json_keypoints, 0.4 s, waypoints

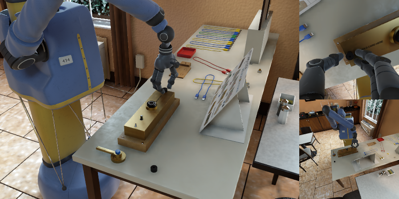R 586 202 110, 0 0 -100, -17 -99 0, 31, tips 0 -28 176, 15 26 178, -15 26 178. Base. Camera 1390 -781 816, -58 63 -52, 74 67 -1
{"arm": {"points": [586.0, 201.8, 230.0, 590.2, 227.1, 110.0, 581.6, 176.4, 110.0], "thumb": [0.0, -27.7, 176.5], "index": [15.2, 26.4, 177.7], "middle": [-15.2, 26.1, 178.3]}, "base": [0.0, 0.0, 0.000]}

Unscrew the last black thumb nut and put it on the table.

{"arm": {"points": [587.7, 201.5, 230.0, 609.0, 215.5, 109.9, 565.8, 186.8, 110.1], "thumb": [0.0, -27.9, 176.2], "index": [15.2, 27.1, 177.7], "middle": [-15.2, 26.5, 178.1]}, "base": [0.2, 0.5, 0.000]}
